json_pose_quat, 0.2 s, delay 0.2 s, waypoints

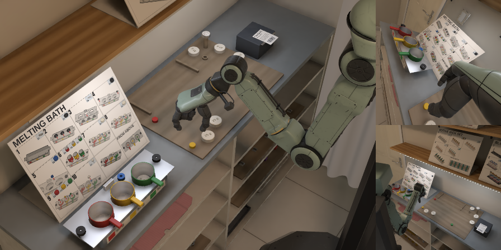R 522 -143 128, 1 1 -100, 100 0 1, 36, tips 19 18 149, 20 94 150, 8 53 90, -14 48 80. Base. Camera 479 1080 1422, 3 -69 -72, -100 -4 0
{"arm": {"position": [0.522, -0.143, 0.128], "rotation": [0.002, 0.706, 0.708, 0.006], "gripper": 0.036, "thumb": [0.019, 0.018, 0.149], "index": [0.020, 0.094, 0.150], "middle": [0.008, 0.053, 0.090], "ring": [-0.014, 0.048, 0.080]}, "base": [0.000, 0.000, 0.000]}

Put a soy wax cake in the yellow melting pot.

{"arm": {"position": [0.470, -0.199, 0.108], "rotation": [0.001, 0.700, 0.714, 0.000], "thumb": [0.020, 0.018, 0.149], "index": [0.020, 0.093, 0.150], "middle": [0.008, 0.052, 0.089], "ring": [-0.013, 0.048, 0.080]}}
